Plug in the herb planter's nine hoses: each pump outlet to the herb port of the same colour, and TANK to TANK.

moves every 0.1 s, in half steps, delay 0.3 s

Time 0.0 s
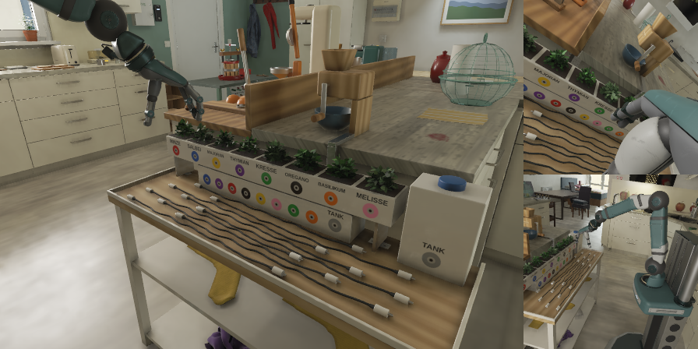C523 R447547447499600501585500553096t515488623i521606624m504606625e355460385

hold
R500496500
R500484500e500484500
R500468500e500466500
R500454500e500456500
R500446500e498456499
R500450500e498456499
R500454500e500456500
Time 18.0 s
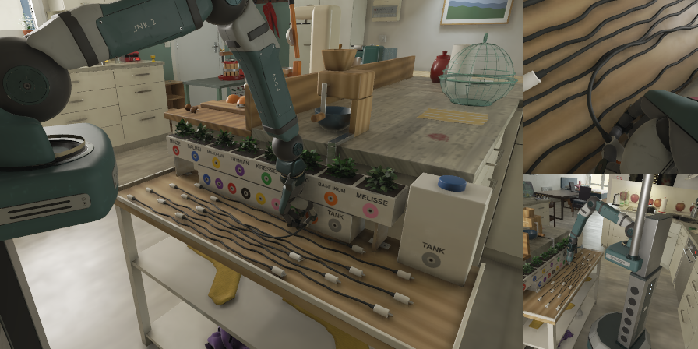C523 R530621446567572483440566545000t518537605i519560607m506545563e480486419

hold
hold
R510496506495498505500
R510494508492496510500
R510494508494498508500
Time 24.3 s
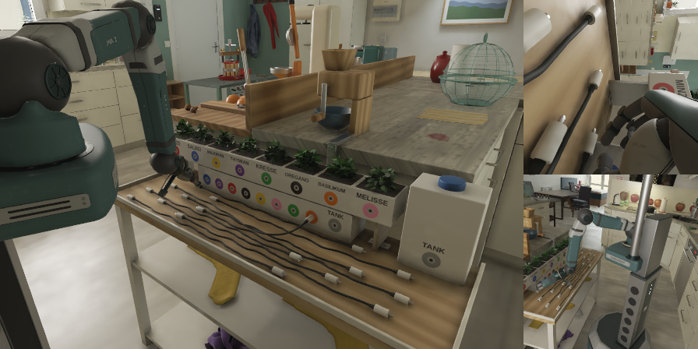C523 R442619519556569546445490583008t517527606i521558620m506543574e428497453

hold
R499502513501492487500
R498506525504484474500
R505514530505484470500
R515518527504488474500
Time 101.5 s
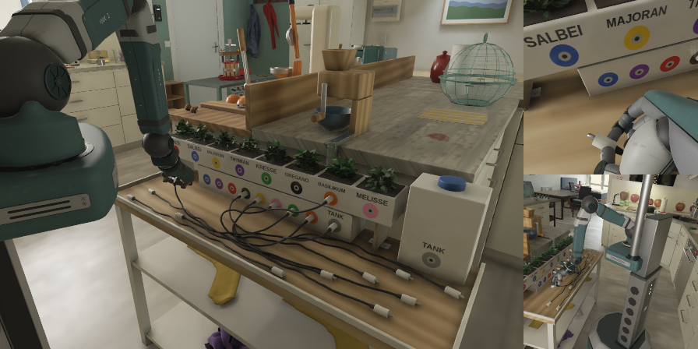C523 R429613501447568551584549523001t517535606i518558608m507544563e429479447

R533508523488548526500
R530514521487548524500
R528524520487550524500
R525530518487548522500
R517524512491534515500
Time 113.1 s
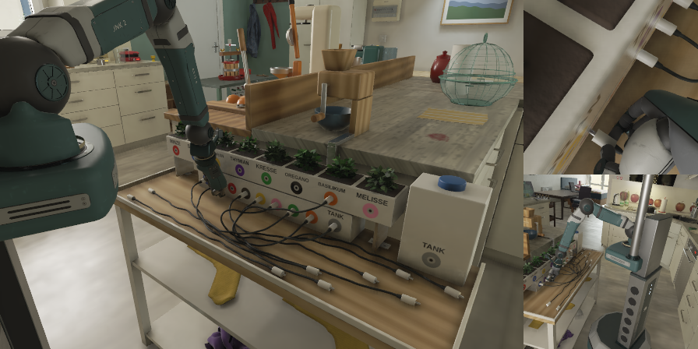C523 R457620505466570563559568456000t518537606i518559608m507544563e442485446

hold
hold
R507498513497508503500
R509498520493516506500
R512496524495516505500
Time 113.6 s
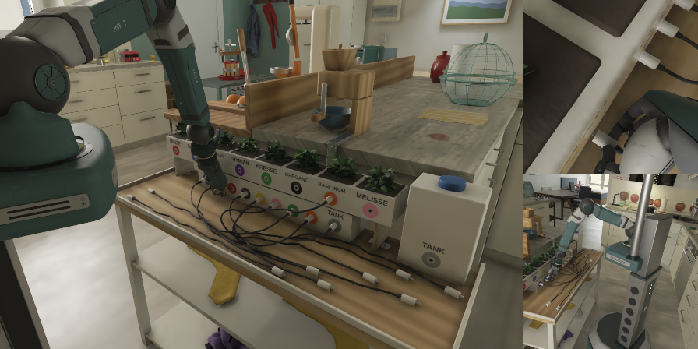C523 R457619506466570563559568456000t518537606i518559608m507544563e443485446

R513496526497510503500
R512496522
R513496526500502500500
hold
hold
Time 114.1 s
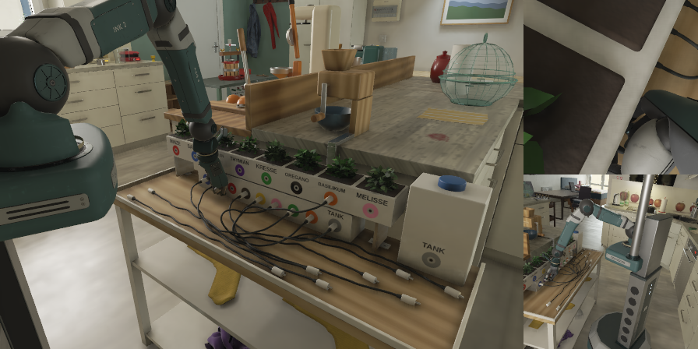C523 R458619507469572563552568448000t515537605i518560608m507544563e443486446

hold
R505498511502500500500t504514492i503484491
R500500500t501500500i500499500
R498500499t500498500i500502500
R500496498t500496501i499504500
R499482480t500492500i499507499m500499503
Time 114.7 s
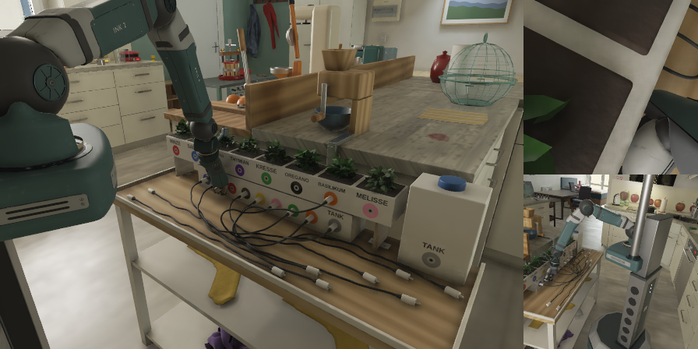C523 R459619508469572563551568447000t513537605i518560608m507544563e443486446

R496464460501496498500t502491501i499507499m500500506
R478450460508478492500t503494501i499504500m500500506
R457450476515460486500t503498501i500501500m500500506
R440464492518448481500i500499500m500500505
R433480502519444479500m500500504
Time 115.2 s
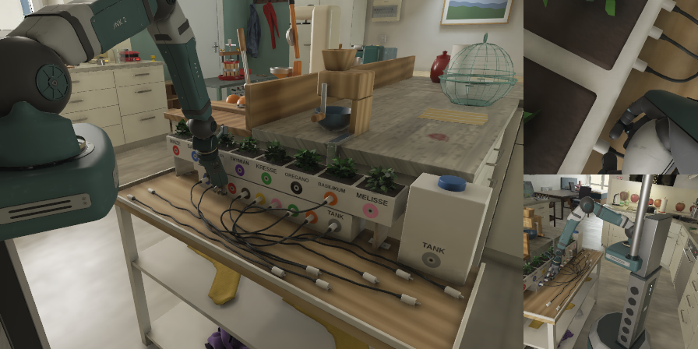C523 R458614502469571563553568450013t514528606i517567608m507544567e442478443

R428492508519444479500
R426498508519446477500
R424500509519446477500t501500500
R422500511518446475500
R422500511520446474500
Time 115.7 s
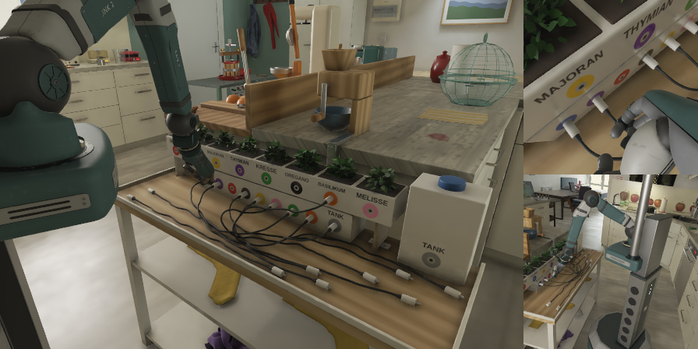C523 R443607501454568557577562488013t517527606i517567608m507544573e435472441

R424502509520448472500
R426508508522450472500
R428516510521450470500
R436534508523452467500
R448546505523456469500
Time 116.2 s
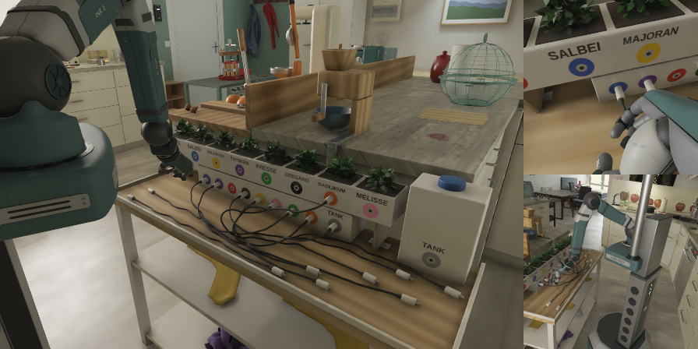C523 R424607503446572543583540538013t518527606i517567608m507544574e426475445

R468534502516474480500
hold
hold
R500500498
R497504503500500500500
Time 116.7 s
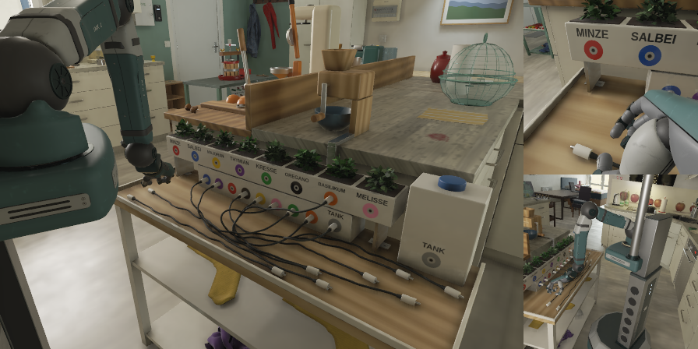C523 R410616505450579536568509573013t518527606i517567608m507544574e418486450

R486518518500496500500
R475534533500494500500
R474540535
R478540528500496500500
R487536516
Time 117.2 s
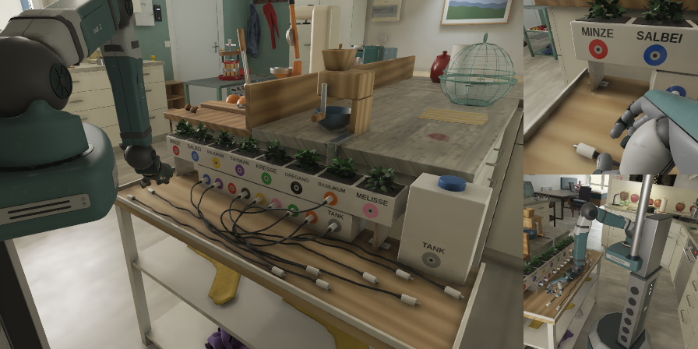C523 R408617506450579536567509574013t518527606i517567608m507544574e417488451

R497530505
R500518500
hold
hold
Rm499500501
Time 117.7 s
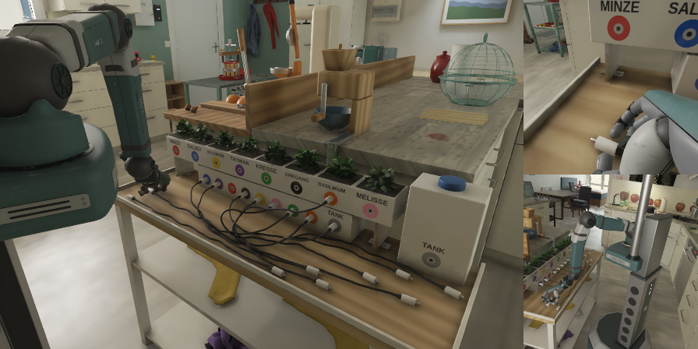C523 R404627512449578535565509576013t518527606i517567607m507544574e415499454

Rt500505500i500496501
hold
Ri500495500
Ri500495500
Rt500502500i501495500
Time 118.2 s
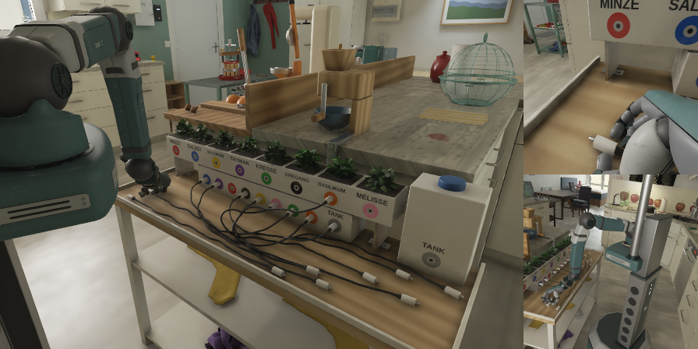C523 R404628512449578535565509576010t518529606i518565608m506544574e415499454

Rt500497500i501495500
Ri501495500
Rt501506497i501494497m501500499
Rt502520490i503485489m501500497
Rt504529482i505478481
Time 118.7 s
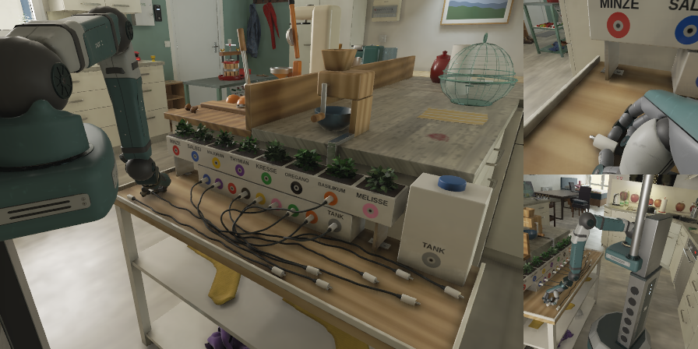C523 R404628512449578535565509576005t518532607i519559608m506544574e415499454

R502492500t503528482i505477481m500500497
R502470500t503524485i505479484m500500497
R505442497499504502500t502520488i504481487m500500497
R518414491494510508500t502516491i503484490m500500497
R535400483488518511500t502514492i503486491m500500497
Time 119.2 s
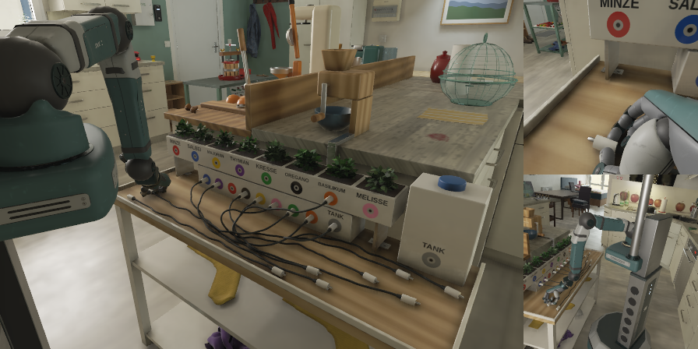C523 R404627512449579535565509576002t518534606i519558608m507544571e415497454

R551398475485526514500t502516491i503484490m500500497
R568408466484532517500t503519488i504481487m500500497
R586432458482538519500t503522486i505479484m500500497
R601460450484542517500t504524483i506477481
R610482446484544517500t504527481i506475479m500501498
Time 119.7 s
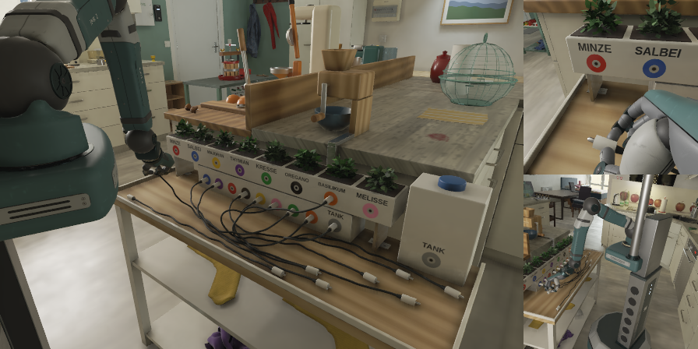C523 R411606509447577536573519566001t517534606i518558608m507544567e419477446

R615494442485546516500t505528479i507473477
R617498442485548516500
R617500442487548516500
R618502444487548516500
R617502442487550516500
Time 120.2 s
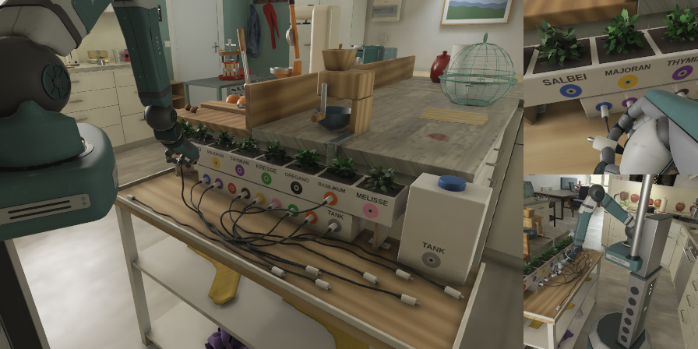C523 R436596496450574545587539532001t518535606i518558609m507545563e432463436

R617500442490550517500
R617500442489550515500
R616504444491548515500
R609512448491546515500
R598530457491544515500
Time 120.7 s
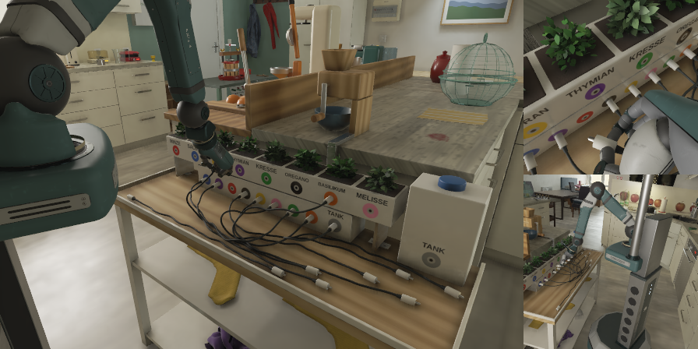C523 R468596481463573558582554484001t518535606i518558609m507545563e449460426

R581538467493536514500
R547526482496520507500
R518508491
Rt504526481i507474478
R501500498500500500500t503522484i506477481m500501498
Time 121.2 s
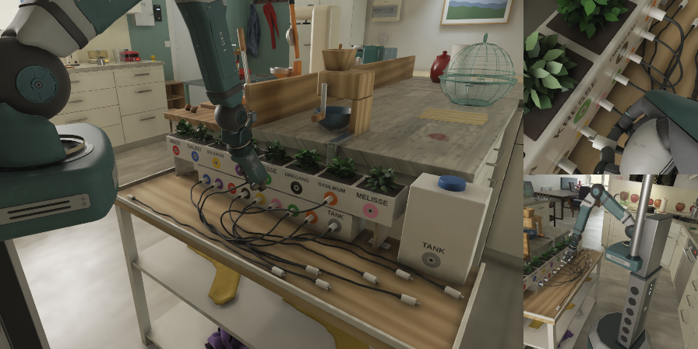C523 R491601471476573564564561454001t518535606i518558609m507545563e460464423

R502500500500502500500t502519488i505480485m500501497
R503500503508508498500t502515490i504483488
R506498507515516494500t501513492i503485490m500500499
R508500508519518493500m500500501
R510500508519518495500
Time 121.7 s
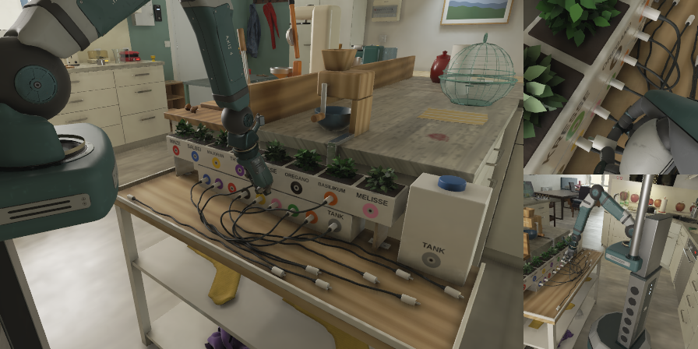C523 R493602470478573564562562451002t518535606i518558609m507546561e462465422

R511500510512514497500
R512498514506506499500
R512498516m500499501
R512498516
R511498512t503515492i502484489
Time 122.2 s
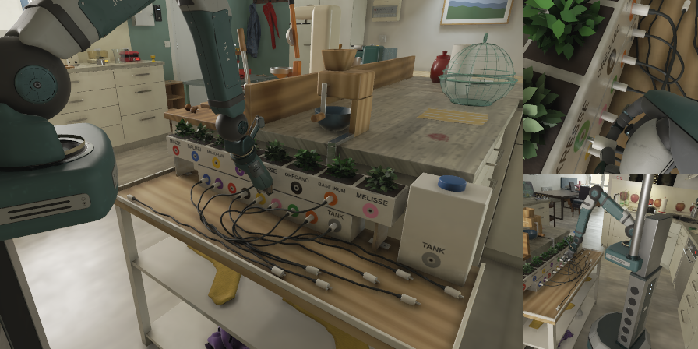C523 R496601472491564576558566451002t517534606i520558609m507546561e462467423

Rt504518490i503481487m500500501
Rt505520488i504479484
Rt505523485i505477482
Rt506527481i506474478
R506496509497504505500t506528479i507473476
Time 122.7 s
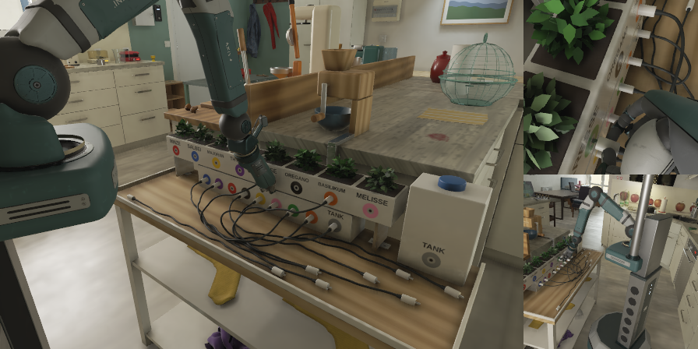C523 R498601475491564577557566452002t516534606i519558609m507545562e463468424

R512496516491510513500
R516494521491512515500t507528480
R518494524492508510500i507473477
R519496526497504505500
R518498524499502502500
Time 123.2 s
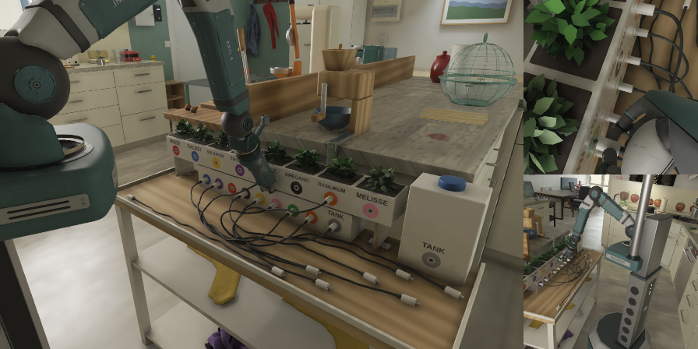C523 R498601475491566575553567448001t515535606i518558608m507545563e463467424

R517496525
hold
hold
R509498510t508524483i506474479
R502500500t504512494i503486493
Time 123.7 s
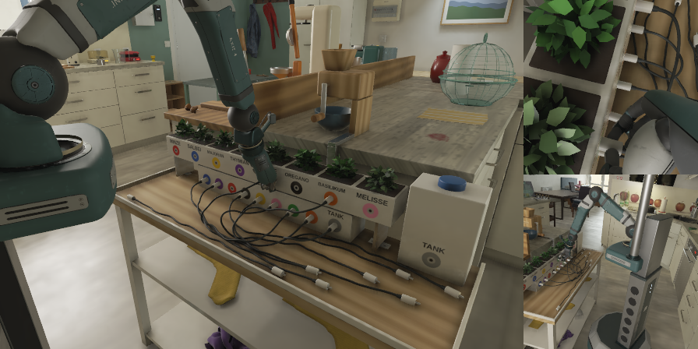C523 R499601477490568573546568443001t513536605i518559609m507545563e462468424

R500500498t500499500i500500501
R501498496500500500500t499498500i499503500
R499484480500502500500t498495501i497505500
R495470456498500499500t500491500i498508498m500499504
R494456444496484493500t503493501m500498507
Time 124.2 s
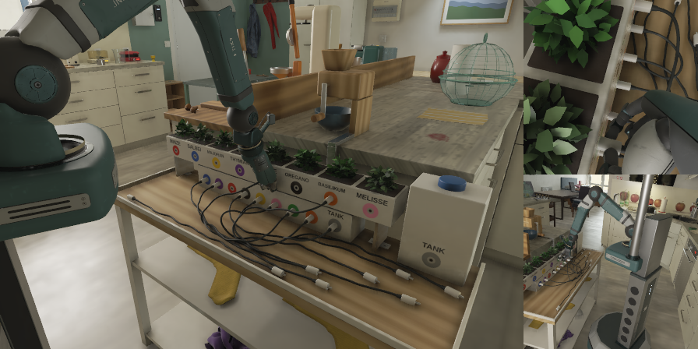C523 R499601476491567573547568443002t513535605i520559610m507545563e462467424

R498452441494466485500t504496500i499503499m500498508
R499462440491454480500m500500506
R500478436488448476500t502500500m500501505
R501490432487446474500
R502496427485446473500
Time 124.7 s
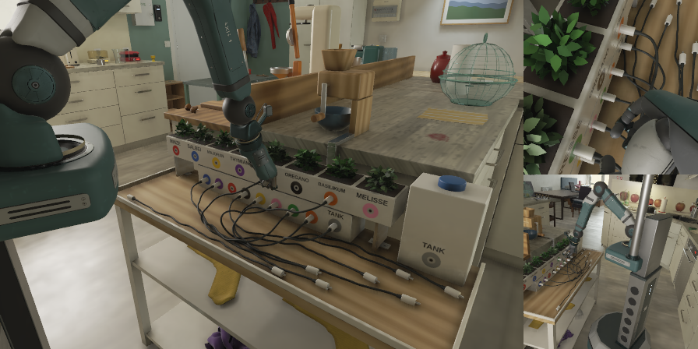C523 R498592464485571569560562449013t515527606i517567608m507543570e460456414

R502498425483448473500
R500500426481448474500
R500498428481448472500t501500500
R500498428479450472500
R500500426477452473500
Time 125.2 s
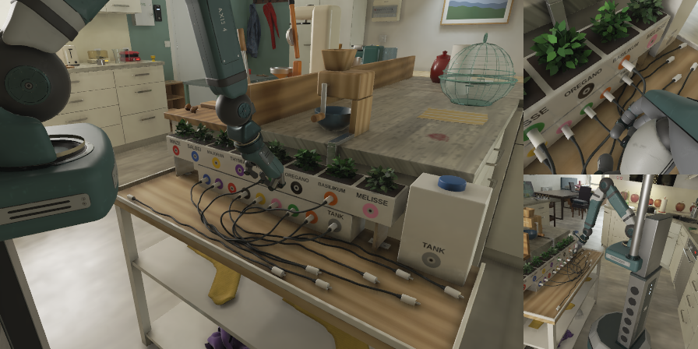C523 R497590447475582551588542476013t516527606i517567608m507544574e462453406

R498500426475452473500
R499502430473452474500
R498508433471452474500
R499522440471452474500
R499536449471452474500
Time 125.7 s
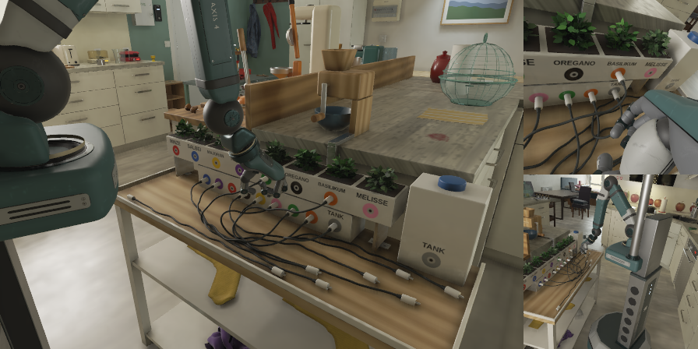C523 R497590425482596519597515517013t517527606i517567608m507544574e464450397

R499552457469452477500
R499564465469452477500
R499570469469452477500
R499572469469452477500
R499572469469454475500
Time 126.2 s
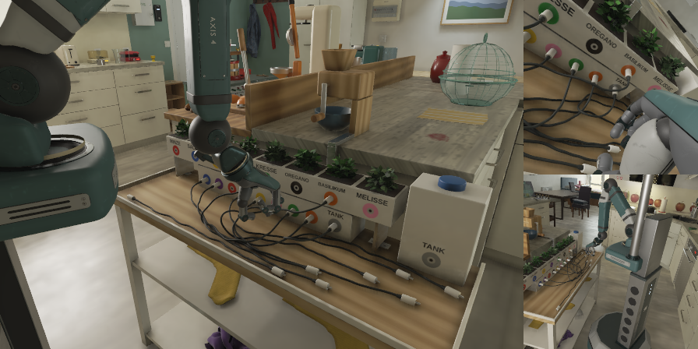C523 R497597411500600492586504551013t517527606i517567608m507544574e471455396

R500568473469456477500
R498544482480472486500
hold
hold
hold
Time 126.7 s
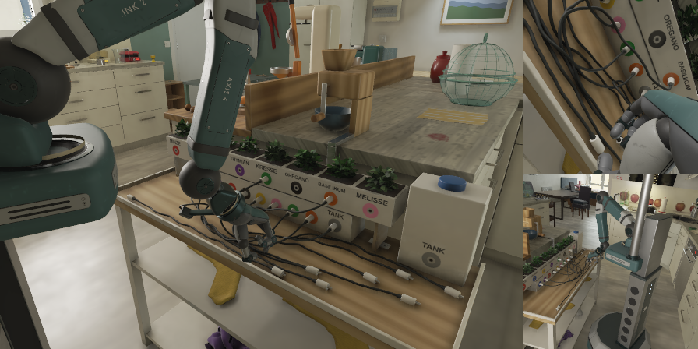C523 R498617402530590469556509582013t517527606i517567608m507544574e488480401

R500500500500500500500i503492502
Ri504488503
R500500500i503487503
Ri501491503
Ri500498504
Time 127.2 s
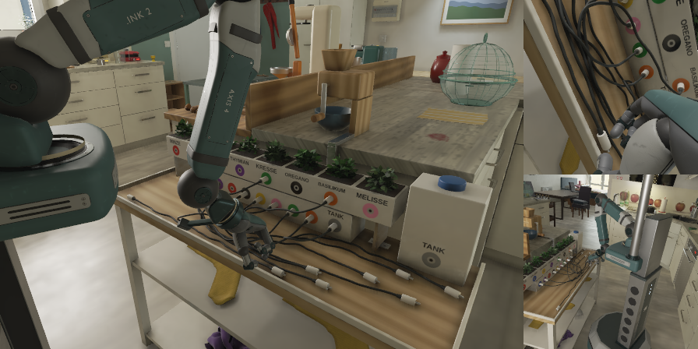C523 R498618402532590469555509583012t517527606i519563609m507544574e488480401

Ri500502505
Ri500505506
Ri500505506
Ri500506505
Ri500507505
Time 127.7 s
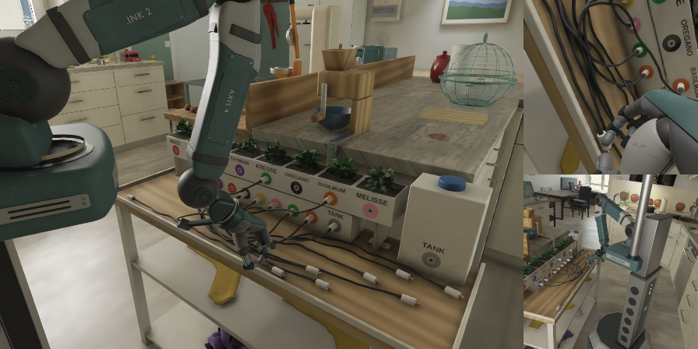C523 R498618402532590469555509583007t517527606i521554615m507544574e488480401

Ri500507504
Ri500505503
R500502500
R502512500
R502524500
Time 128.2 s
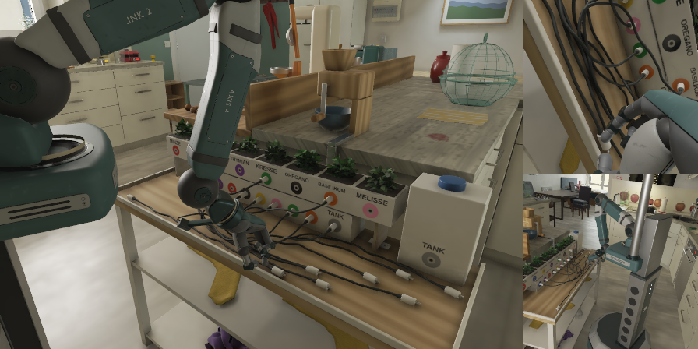C523 R498618402532590469555509583012t518527606i521565624m507544574e488480401

R502526500
R502522501
R509512512500498500500
R521504526500496500500
R527502532500494500500i501504501
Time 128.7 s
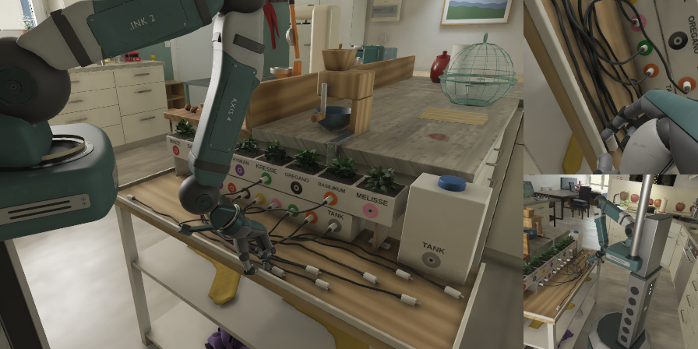C523 R498622402532590469555510583014t517527606i521567625m507544574e490486402

R526498531i502508502
R515484517500498500500i502511502
R503472503i502513502
R497476497i500504501
Ri499496499
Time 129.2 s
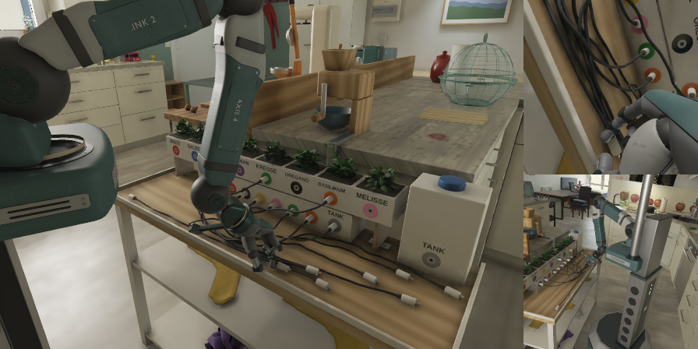C523 R503623408533590470552509585013t518527606i521565625m507544574e489484404

Ri499492499
Ri499494499
Ri498502499
R523492509i495510487
R551484522i495509482
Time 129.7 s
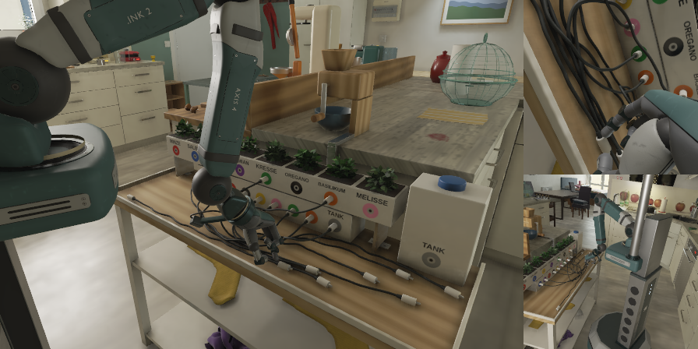C523 R503619408533590470552509585015t517527606i522571626m507544574e487480403

R549484521i497505484
R523490509i499497492
R504498501i501491498
R500500500i500495500
Rt500501500i500495500
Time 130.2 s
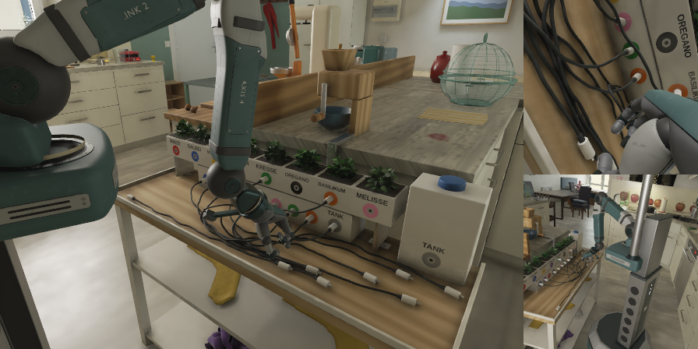C523 R511616411533590470552509585018t518527606i517576609m507544574e486477402

Ri500499500
Rt500508497i501491497m500500498
Rt500500499i501497499m500499500
R500510498503500495500t500500501i500498501
R497530497507502488500t500503499i500496499m499500500
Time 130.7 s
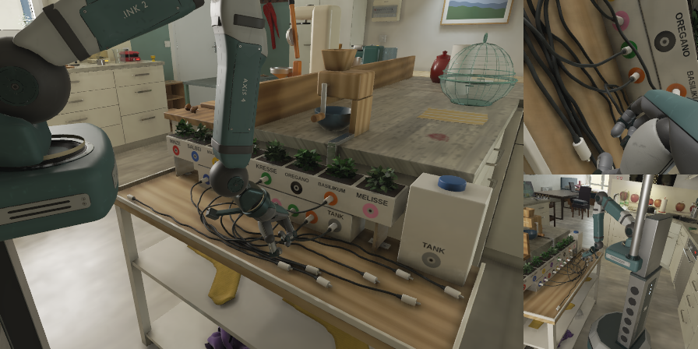C523 R511616411533590470552509585013t517528606i517568607m507544574e486476402

R495544495507502486500t500500501i500500501m500500501
R497542497504500491500t500505498i501494498m500500499
R500532498503500495500t500498501i500502501m500500501
R500528500501500498500t500498501
R498520500i499503502
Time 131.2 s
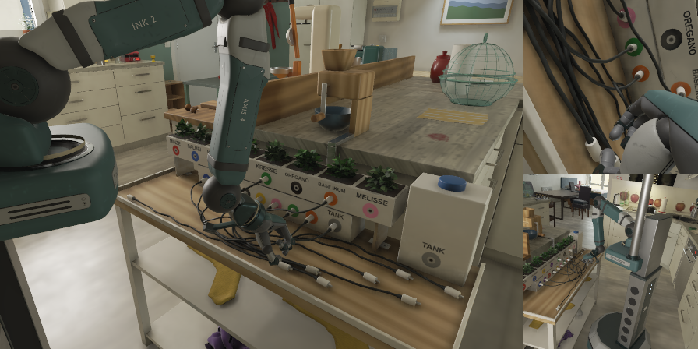C523 R511623410539588473553502585006t517532605i518563607m506543574e490487404

R500510500
hold
hold
Rt500505500i500497501
hold
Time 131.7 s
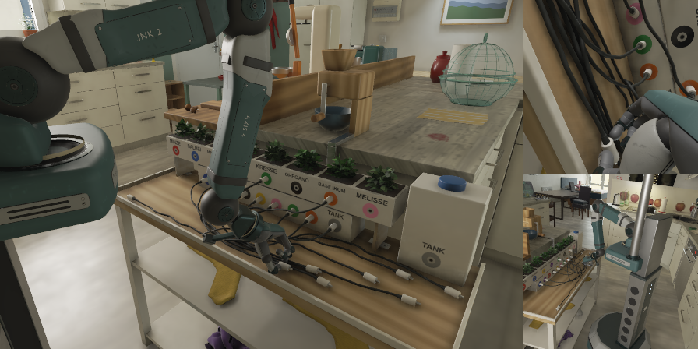C523 R511627411541588474554500584008t517530606i518562606m506543574e491492405

Ri500496501
Rt500503500i500496501
Rt500497500i500500501
Rt501508495i502491495m500500499
Rt503520487i504481487m500500497
R497506497t504529480i506474480
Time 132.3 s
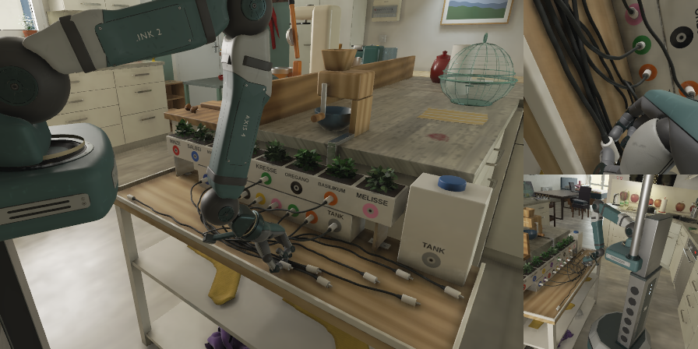C523 R511627411541587474553500584003t517534607i518561608m506543574e491492405

Rm500500497
Rt504528479m500500497
R497496497i506473481m500500497
R495476497t504528478m500500497
R498456500t504529477i506473480m500500497
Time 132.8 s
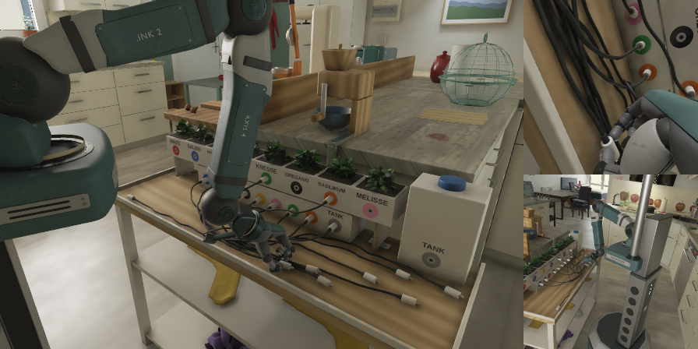C523 R511627411541588474554500584002t518535607i518560607m506543570e491492405

R498446500500498500500
R498454500t503529475m500500497
R498476500
hold
Rm500501498
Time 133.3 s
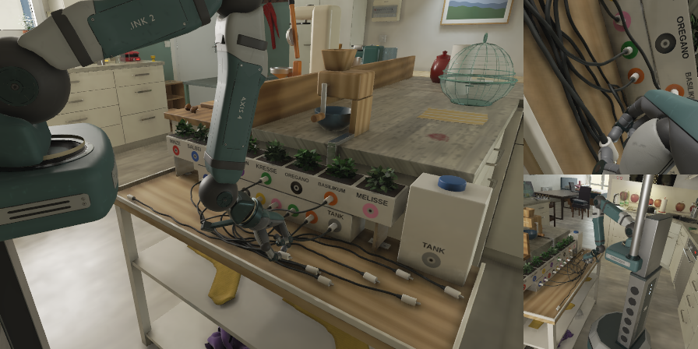C523 R510618411540588474553501585001t519535608i518559608m506543566e489484404

hold
R498480507496496501500
R489438521490486502500
R480404536487478505500
R476392543485474506500
R472400554483470506500
